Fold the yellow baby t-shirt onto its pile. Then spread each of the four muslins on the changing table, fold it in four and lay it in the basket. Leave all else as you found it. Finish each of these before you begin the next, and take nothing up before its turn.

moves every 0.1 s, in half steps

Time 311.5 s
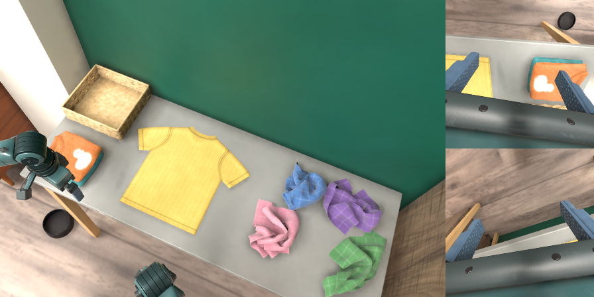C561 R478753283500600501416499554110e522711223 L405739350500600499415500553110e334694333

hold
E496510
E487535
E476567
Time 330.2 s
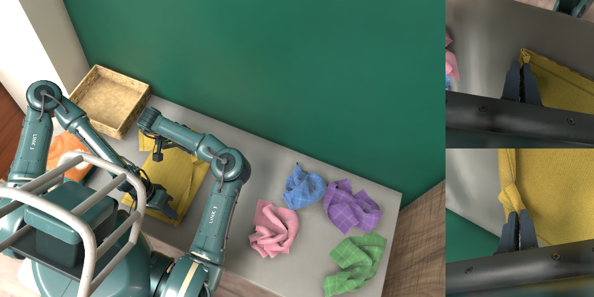C561 R491770397555584501417555507005e517706352 L479778343556579477427561531004e394705399

R471528512497482484500 L491506504494500485500
R471532512497482484500 L491508504494500485500
R474532511497484484500 L491508504493500488500e464534502
R483520507498490490500 L494506502496500491500e478518500
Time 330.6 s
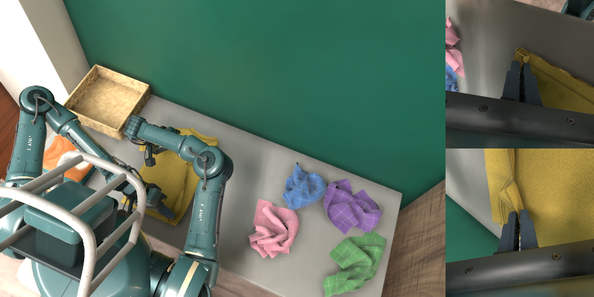C561 R485776400565576507424565495005e506710355 L477779344564572473434570528004e385714400

L498502501e491506499
R500502500 L500500500500500500500
hold
hold
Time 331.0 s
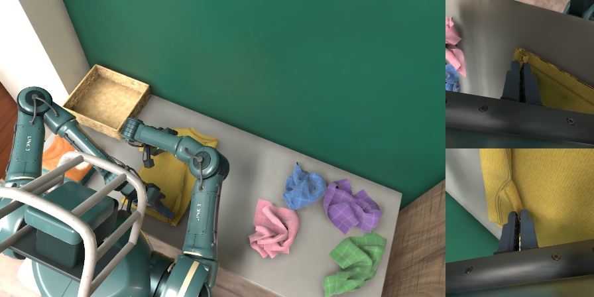C561 R484777400565575507425566494005e505711355 L476780344565571473435571527004e384714400

R500500500500500500507 L500500500500500500510
R498500501500500500514 L498500501500500500512
R496498500 L496498502
R491498499 L494496502500500500503
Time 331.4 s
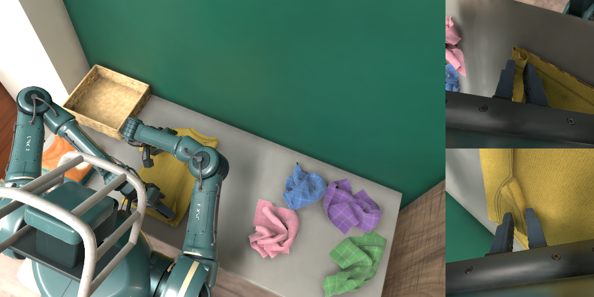C561 R483777400565575507425566494019e505711355 L476779344565571473435571527016e384714400

R487496501 L491494504
R484494503500500500504 L489494505
R479492502 L485492506
R476488504 L483492507500500500504
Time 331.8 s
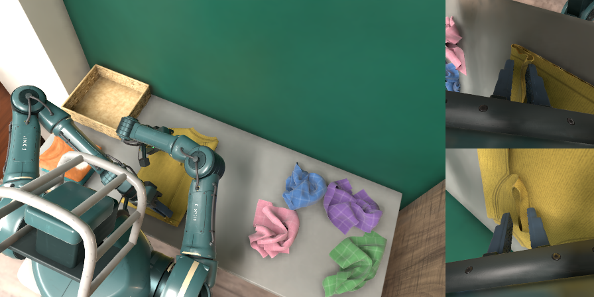C561 R480776401565575507425566494023e502711355 L474778345565571473435571527018e380711399

R477486503 L480490509
R482486499500500500503 L476488510
R491484495501502502500 L475484513501500502500
R497482493502502504500 L475484513502500506500
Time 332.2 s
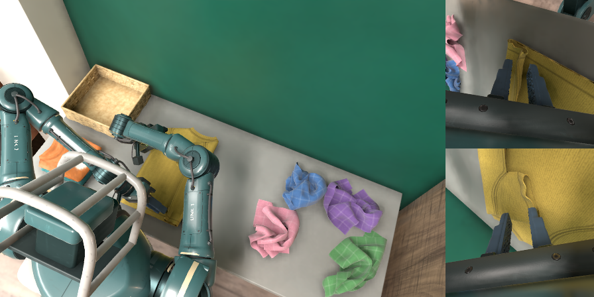C561 R476773401565576507425565494026e499710355 L469775347565571473435571527022e374706397

R498482490503504507500 L471482514504500509500
R497480488503506512500 L469480520505500511504
R497478488503510516500 L466476523506500515500e470454476
R499476487503512518503 L464474524508500518500e463472479
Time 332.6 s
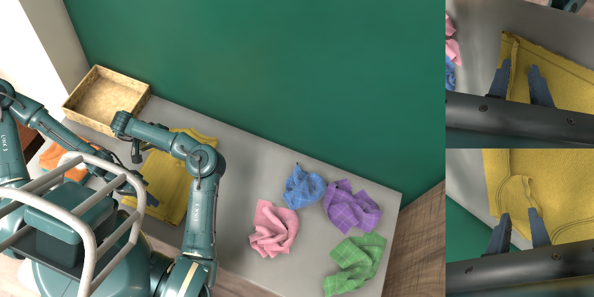C561 R476768398559581506419559499026e504707354 L462771351559577476429564530026e368695392

R502474484505512522500e538470488 L461472525509500522500e463480479
R505472481506514524500e542462482 L458472529510500524500e467478477
R506470478505516526500e549468482 L456468529510500524500e470476476
R507472480502516525500 L456468529510500524500
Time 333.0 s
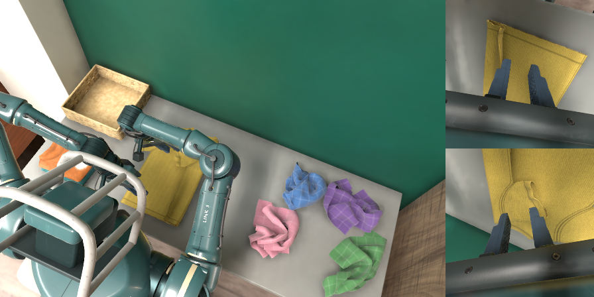C561 R476762394544590504411544510029e513700351 L453764357546587481420549534026e360691387

R505484487500510515500 L474480520505500517500
hold
L499500503
R500500500500500500500
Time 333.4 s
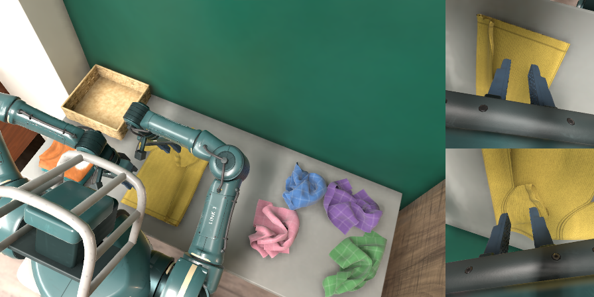C561 R477760393538592502408538514029e517699350 L449761360539591483416542535026e358689385

hold
R503500497501502502500 L494500502501500502503
R511500474501506508500 L462490523503496507500
R518500449503510516497 L427478544504494516500
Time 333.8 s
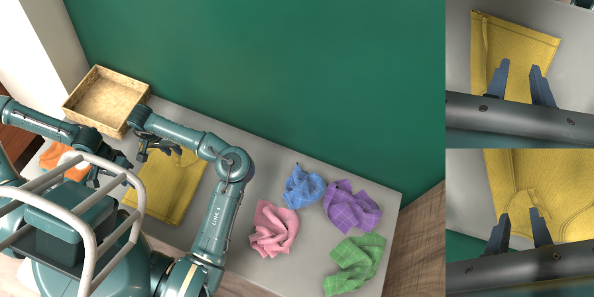C561 R478760389534594502407533517029e521699349 L444760363536592485414539534029e355690384

R516500439502512521500 L419476554505492517500e428520459
R508500442500512522500 L427482559504490520500
R500500444500512520500 L441486562504488520500
R494500444501512517500 L457488562503488518500
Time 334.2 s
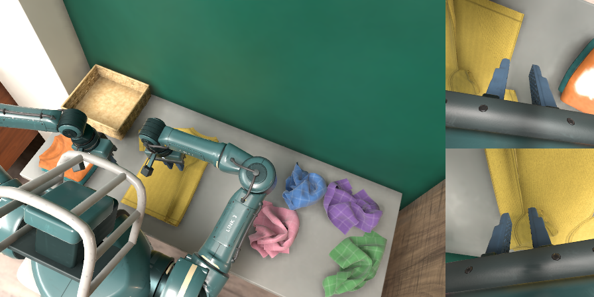C561 R480760376520598502405519526026e534699342 L429756375524596490408526528029e342694377

R488500446500510515500 L475492558505486517500
R483502449500510515500 L493496555505484517500
R472504449500510515500 L512502560504482516500e545468520
R461508449499510513500 L526506567503480516500e562466528
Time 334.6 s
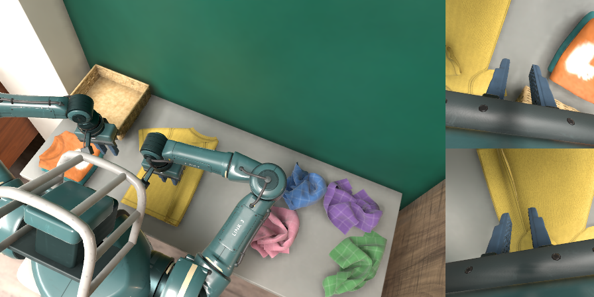C561 R475761365509600501406508533026e540700339 L429756388513599494402514517029e347691379

R447514453499510513500 L536510580504476514500e575470533
R436520457498508512500 L541516587504474514500e580480536
R434524467498506510500 L541518581505476511500e574488532
R436526477499504507500 L538522569503480507500e566498527
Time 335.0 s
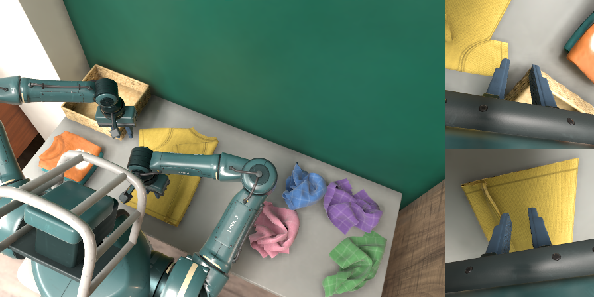C561 R461765356501600500408501538026e535702343 L437759406504600498400504499029e363686386

R441528490e453506527 L531528552502484506500e550514527
R445528499 L527536538502486504500e538528528
R446530505 L528544530503488503500e534528525
R443536509 L529552522503490503500e539522520
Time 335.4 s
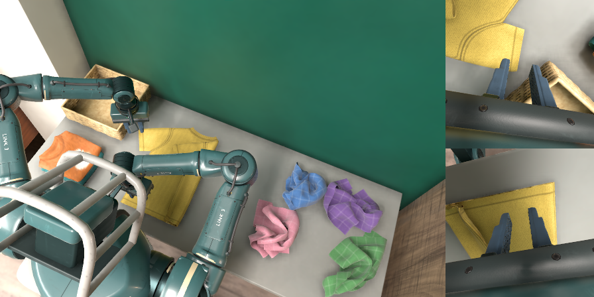C561 R449772356501600500408501539026e524704349 L443768414500600499401500489029e374691392

R443540513 L527560512503492501500e538522519
R446538516 L524562505502494499500e533524516
R466522512 L513540501
R488508503501500502500
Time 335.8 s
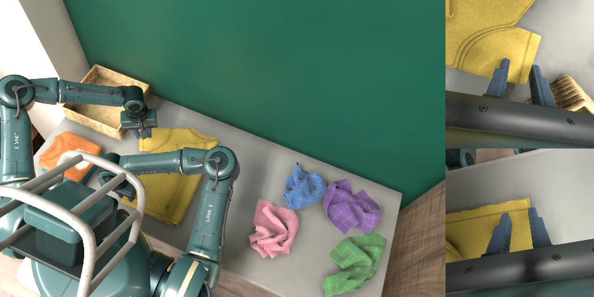C561 R440778359501600500408501539026e513708353 L447778415500600500401500486029e381695395

L502498499500500500500
hold
R501498502 L500500500
hold
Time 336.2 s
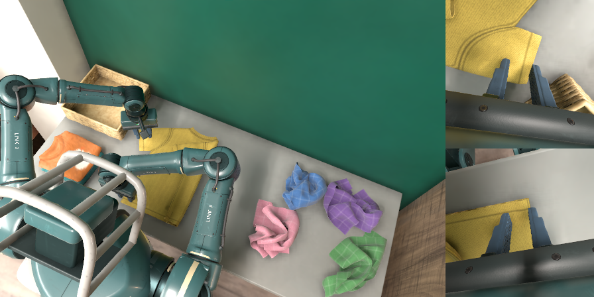C561 R440778359500600500408500539026e513708353 L447778415500600500401500486029e381695395

hold
R500504500 L500506500
R500510500 L500512500
R500512500 L498514501
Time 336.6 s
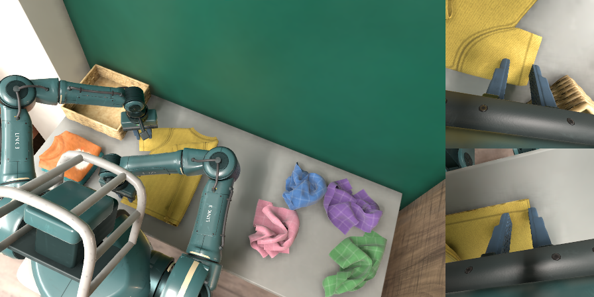C561 R440779359500600500408500539026e513708353 L447779415500600500401500486029e381696395

R500512500 L498514501
R500512500 L500514500
R498512501 L500514500e500514504
R498512501 L500514500e496520506
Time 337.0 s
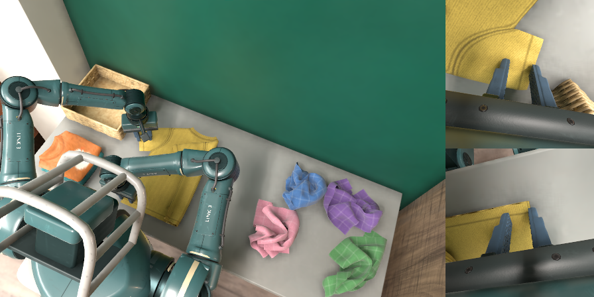C561 R440782359500600500408500539026e513710354 L447782415500600500401500486029e381698396

R500510500 L499514498e493520505
R500506500
L500502500
hold
hold
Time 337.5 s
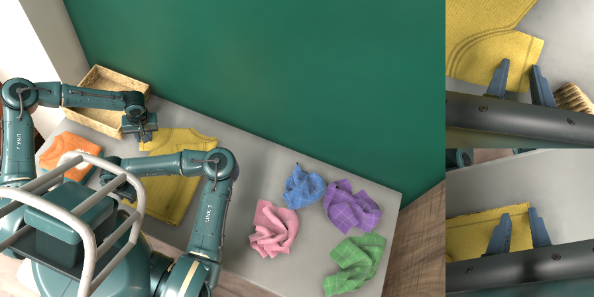C561 R440783359500600500408500539026e512711354 L447784415500600500401500486029e380700397

L500504500
L500506500
hold
hold
R504504498500500500490 L504504500500500500490
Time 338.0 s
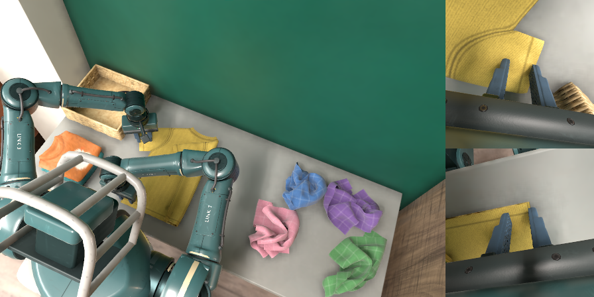C561 R440783359500600500408500539026e512711354 L447784415500600500401500486029e380701397

R507504497500500500490 L509504501500500500490
R509504496500500500490 L510504502500500500490
R507504497500500500492 L509504501500500500490
R509504496 L507504501500500500491
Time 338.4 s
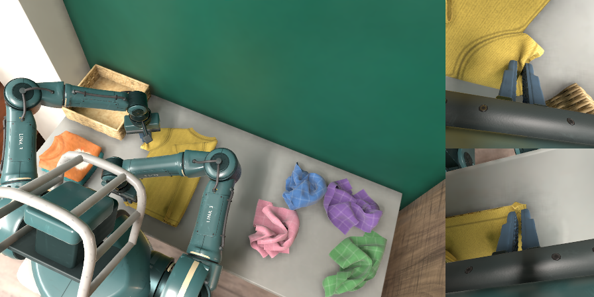C561 R441783358500600500408500539007e514710353 L449784415500600500401500486007e382701397

R507504497500500500495 L507504501500500500495
R506504498 L505504502
R506504498 L504504500
L503504501
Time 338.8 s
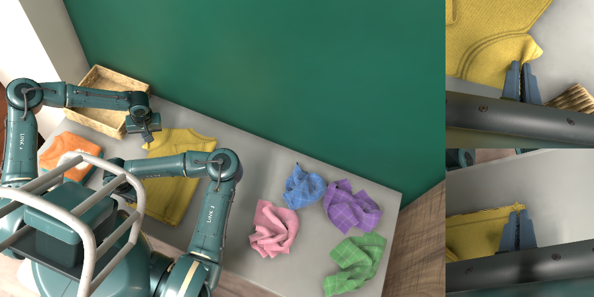C561 R442783358500600500408500539003e515710353 L450784415500600500401500486004e383701397

hold
L500504500500500500490
hold
hold
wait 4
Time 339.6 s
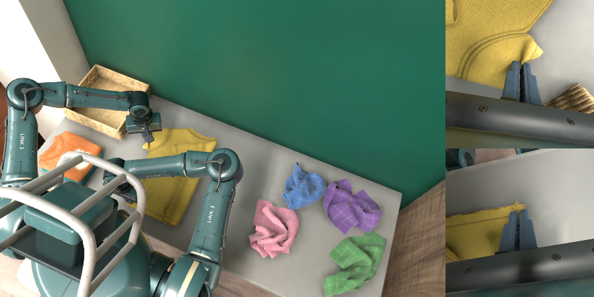C561 R442783358500600500408500539003e515710353 L450784415500600500401500486003e383701397

R504498498502500504500 L506488498502504504500
R504492498503500507500 L509472496502506510500
R504488498504500509500 L515462494503510512500
R504486498505500511500 L515464494505512511500
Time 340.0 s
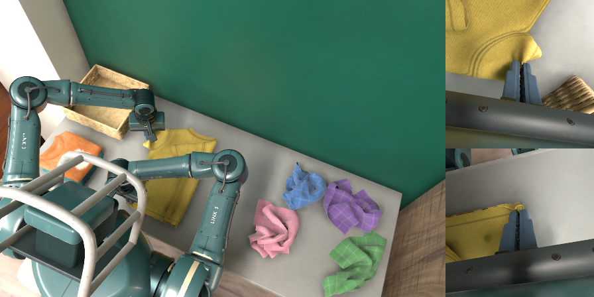C561 R443781358495600503408494538003e518710352 L453778414494600502401494492003e387698397

R504488498505500513500 L517468495505514513500
R506490498504500514500 L520472491504516514500
R507490497504500516500 L525476487504518514500
R507490497507500517500 L529476488504520514500e548482491
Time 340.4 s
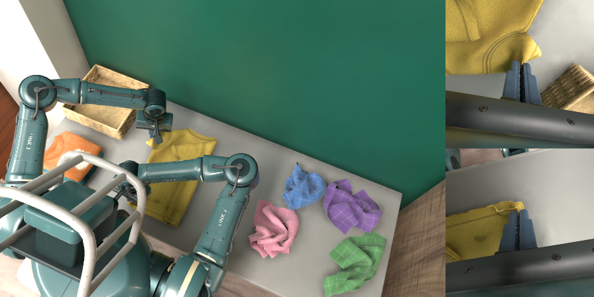C561 R444778357484598507409482538003e526710350 L457772412484599507401484504003e395695395

R510492493508500518500 L535476485505524513500e554482488
R513492495508500518500 L541478483505526513500e555484486
R515492494509500520500 L542482480505528513500
R515492494509500520500 L542484482506530515500
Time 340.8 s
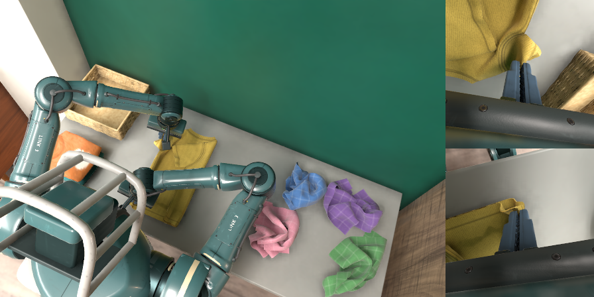C561 R447776356470594513413467536003e536712345 L466767408477596515406474522003e407691392

R517496493507500521500 L542490482506528515500
R515498494507500521500 L541494483504526516500
R514500492508502518500 L537498484504524516500
R513500495508502518500 L535502485505524513500
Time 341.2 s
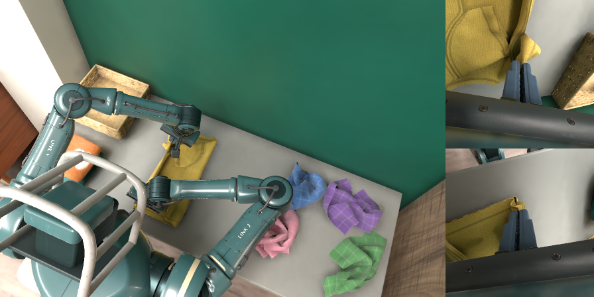C561 R450776354456588519419453534003e547717337 L475766405470592523416463539003e419692389

R513500495508500518500 L533506486505524513500
R515500494508500518500 L532508484506522515500
R515502494508500518500 L531510487508520514500e551504472
R513504495508500518500 L531514487508522514500
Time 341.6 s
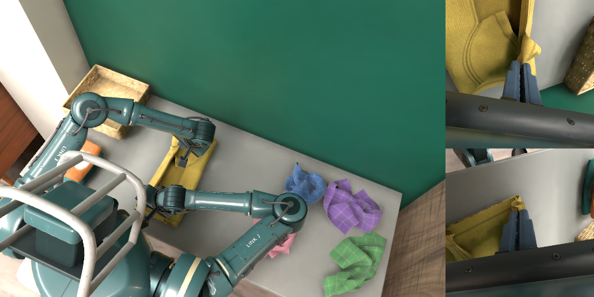C561 R454776353444580524427440531003e556723328 L482768402465587533427452549003e430693384

R513504495508500518500 L531516487508522514500
R512504493508500518500 L531520487509520516500
R513504495508500518500 L529524488509518516500e543534479
R513506495508500518500 L529528486508518514500e537542484
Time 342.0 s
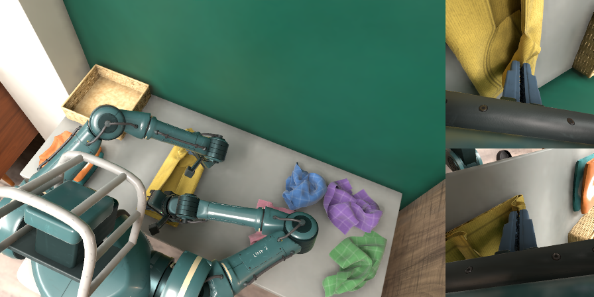C561 R456777352434570528436428527003e564729318 L488772399461581544442441556003e440698378

R513508495508500518500 L528530488508518514500e535548485
R513506495507500517500 L526530489510518513500e533550486
R507504497505500511500 L515520494
L504508498503504503500
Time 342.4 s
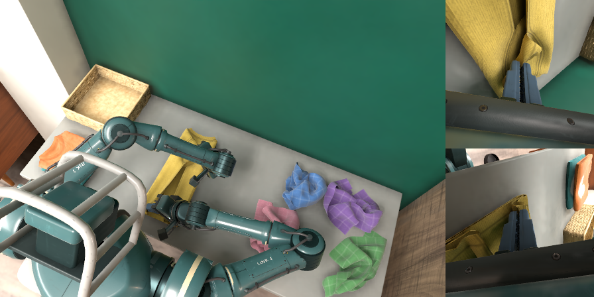C561 R458778351428562531443421524003e568733308 L493777397460575552452434558003e446707376

hold
hold
R502500499500500500510 L500500500498500501510
R502498499500500500514 L501498497498500501515
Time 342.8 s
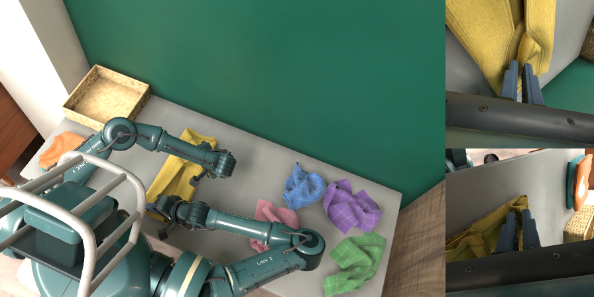C561 R459778351428562531443421524013e568734308 L493778397459575552453434558012e446708375

R504498498 L503498497
R506496498 L505498496500500500504
R509496496 L509496492
R511494495500500500504 L512494488
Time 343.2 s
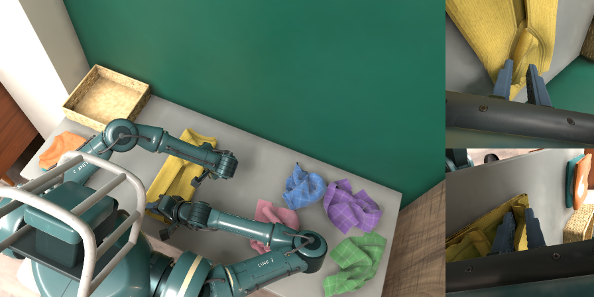C561 R460778351428562531443421524021e569732306 L494777396459575552453434558021e447708374

R515492494 L517492484
R518490492e509476479 L519488483500500500503
R523490493 L517486484
R522490495498500501503 L511484489e503504497
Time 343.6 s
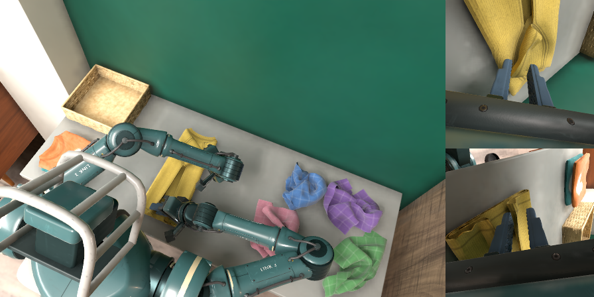C561 R464775349428562531443421524024e571728301 L498774393459575552453434558024e450708371

R514494496 L505484496501498497500e498506505
L500486500e493496505
L498492501499500498500
hold
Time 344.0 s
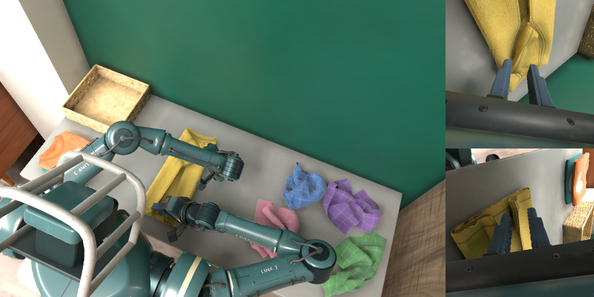C561 R465775349427562530443421524024e571727299 L498772392460576551451435558024e449708372

L500500500
hold
R501498502499500498503 L500498500
R507488506496502495500 L492488506492504497500
R516476513492504491500 L482478510483510496503
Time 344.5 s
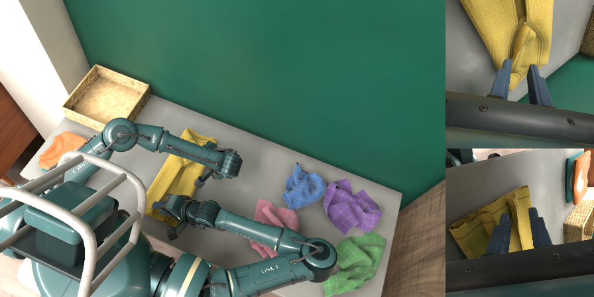C561 R467773349429564530442423527027e571725300 L497770393462578549452438562024e448707374

R520472516488506488500 L478474514481512495500
R522474517486508488500 L478476514482514493504
R524478520485510489500 L478480516480514493500
R526482520485510489500 L477482516481514495500
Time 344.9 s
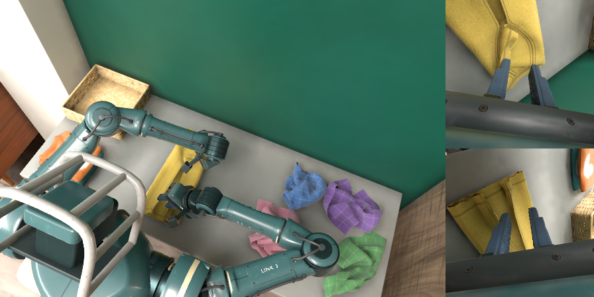C561 R471767353437573527437432538027e571718301 L492765396471587540456450575028e437702382

R531484522483512492500 L477486518482516493500
R537484521482514494503 L475490519482518493500
R544484523482518494500 L473492522482520493500
R550486525482520493500 L472492525481520491500
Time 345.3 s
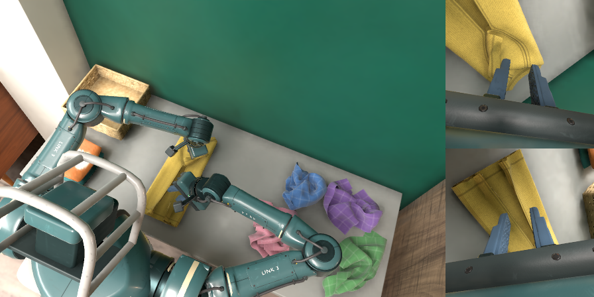C561 R480764358444579524440441554030e571715300 L486763401481593531465464587028e425700389

R555488527480524493500e500482489 L470492526482520488500e434500530
R557488528479526496500e500482489 L469494528483520490500e434498524
R560488529479526496500 L470492528483522490500
R561490531479528496500 L473492529485524489500
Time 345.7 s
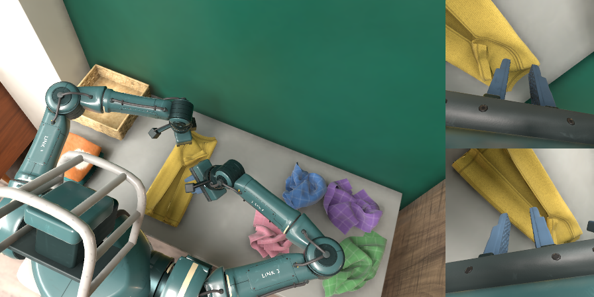C561 R493761364450584521451453573030e571711298 L480761407494598521478478595028e411701395

R558492534479530496500 L473494529485522489500
R556494535479530496500 L477496527486522488500
R552494537481530495500 L480498526488522488500
R547496539481532497500 L486498523489522489500
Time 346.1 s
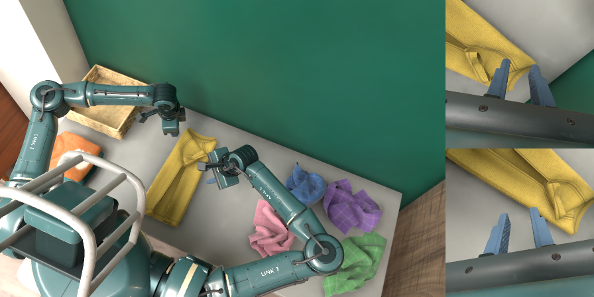C561 R505759372457588518469467589030e570710299 L475760412505599511493489599028e399704398

R539496542483532496500 L491498521490522491500
R532498545483530496500e487484531 L498500520490522491500
R525502548486528497500e483482537 L503502518492520491500
R517508551486528497500 L506506515492520492500
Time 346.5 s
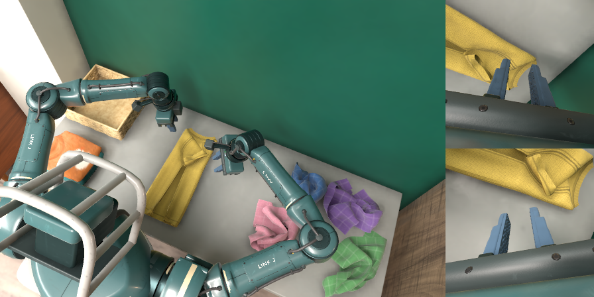C561 R511759382462591516489479597030e568707306 L475761416513599502509496600028e395708399

R511514552486530497500 L510514513495520493500
R506522556486530497500 L514520513495518493500
R501528558488530497500 L516526513495518493500
R498530562488530497500 L519528514497518493500
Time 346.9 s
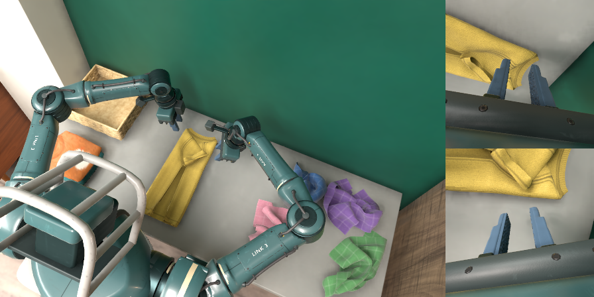C561 R512764394467593514511490599030e562706317 L478765419518598496523500597028e396712400

R492534564488530498500 L521532513497518493500
R489538566488530498500 L524536511497518493500
R483542568488530498500 L530540509498518494500
R480540565491530499500 L529538507498516496500
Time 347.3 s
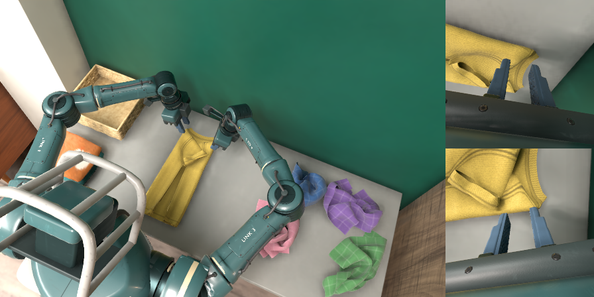C561 R509772409470595511533499594030e552709331 L483773422522597491536500593028e401719400

R487526542496518500500 L519524505499510498500
R497508514
R500500500502502499500
hold
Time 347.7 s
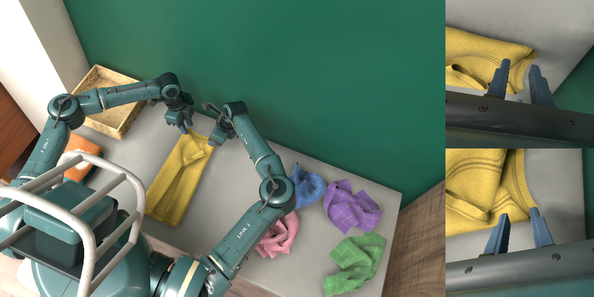C561 R508775412471595512539500592030e548711336 L485775422522597491539500592028e403721400

L500500500
L500502500500500500503
R500506500 L499508498e500494500
R497512499500498500503e496498502 L501514497e499498503
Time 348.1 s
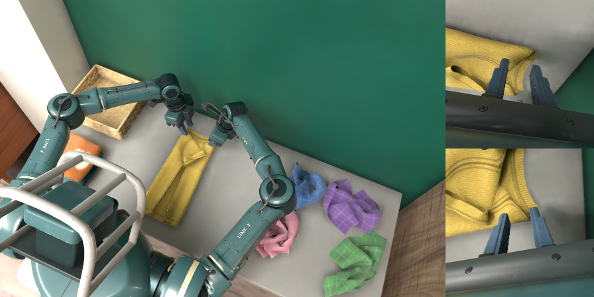C561 R508776412471595512539500592031e548712336 L485776422522597491539500592031e403720400

R497518499 L501518497
R497516499500500500500 L501520497
R499518498 L499520498
R499516498 L498518496
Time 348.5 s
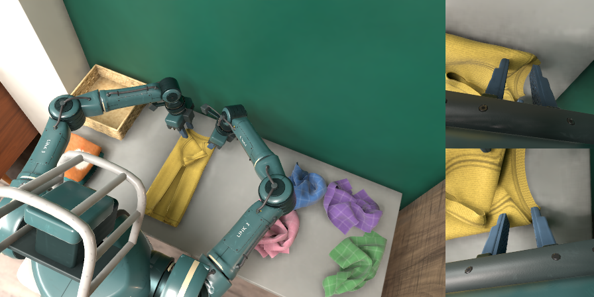C561 R508779412471595512538500592033e548712336 L485780421522597491539500592031e403722400

R498516496 L498518496
R498516496 L501518497
R499510498 L501512497
hold
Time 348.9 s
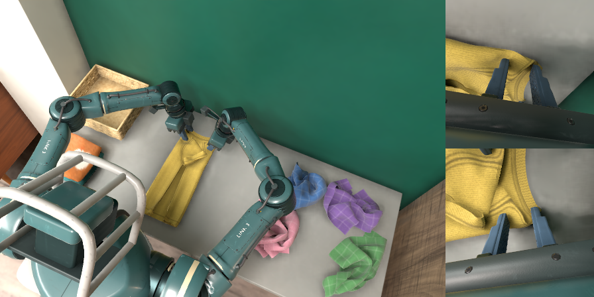C561 R507781412471595512538500592033e548713336 L485783421522597491539500592031e403724400

R500508500
hold
R499508498500500500490 L500502500500500500490
R498506496 L499502498500500500490
R498506494500500500490 L498502496500500500490
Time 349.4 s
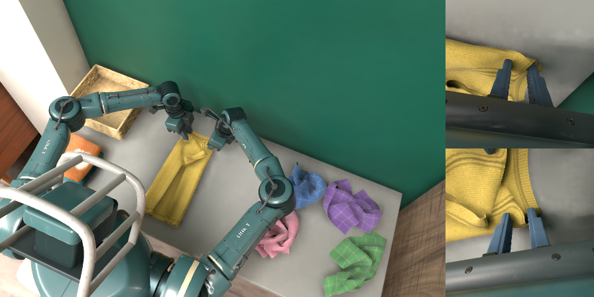C561 R507781411471595512538500592023e548713336 L485783420522597491539500592021e403724400

R498506494 L498504494500500500492
R498506494500500500491 L498504494500500500491
R498506494 L496504495
R498506494499500498497 L497504497500500500497
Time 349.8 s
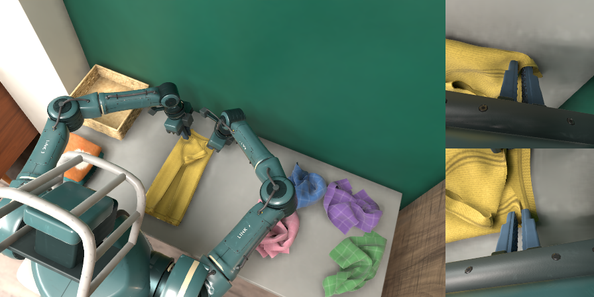C561 R507781410471595512538500592008e549713335 L484783419522597491539500592008e402724400

R498506494 L498504496
R498506494 L498504496
hold
R498506496 L499504498
